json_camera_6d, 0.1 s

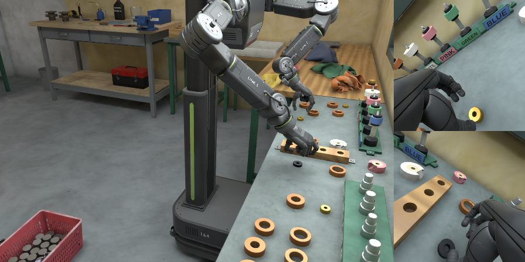R 331 75 1046, 9 80 60, 92 16 -35, 26, tips 13 13 91, 13 66 91, 5 36 62, -8 34 55, -18 33 50. L 441 -95 1369, 0 90 43, -99 -7 13, 38, tips 13 -14 104, 20 -65 105, 5 -65 105, -8 -34 55, -18 -33 50. Base. Camera 563, 0 -90 -43
{"right": {"position": [0.331, 0.075, 1.046], "rotation": [0.381, -0.581, 0.719, 0.920, 0.165, -0.355], "gripper": 0.026, "thumb": [0.013, 0.013, 0.091], "index": [0.013, 0.066, 0.091], "middle": [0.005, 0.036, 0.062], "ring": [-0.008, 0.034, 0.055], "little": [-0.018, 0.033, 0.050]}, "left": {"position": [0.441, -0.095, 1.369], "rotation": [-0.147, 0.425, -0.893, -0.989, -0.066, 0.132], "gripper": 0.038, "thumb": [0.013, -0.014, 0.104], "index": [0.020, -0.065, 0.105], "middle": [0.005, -0.065, 0.105], "ring": [-0.008, -0.034, 0.055], "little": [-0.018, -0.033, 0.050]}, "base": [0.000, 0.000, 0.000]}

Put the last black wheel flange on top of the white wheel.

{"right": {"position": [0.330, 0.090, 1.052], "rotation": [0.389, -0.574, 0.720, 0.917, 0.166, -0.363], "gripper": 0.026, "thumb": [0.013, 0.013, 0.091], "index": [0.013, 0.066, 0.091], "middle": [0.005, 0.036, 0.062], "ring": [-0.008, 0.033, 0.055], "little": [-0.017, 0.033, 0.050]}, "left": {"position": [0.441, -0.095, 1.368], "rotation": [-0.147, 0.425, -0.893, -0.989, -0.066, 0.132], "gripper": 0.039, "thumb": [0.013, -0.014, 0.105], "index": [0.020, -0.064, 0.106], "middle": [0.005, -0.065, 0.105], "ring": [-0.008, -0.034, 0.056], "little": [-0.018, -0.032, 0.050]}, "base": [0.000, 0.000, 0.000]}
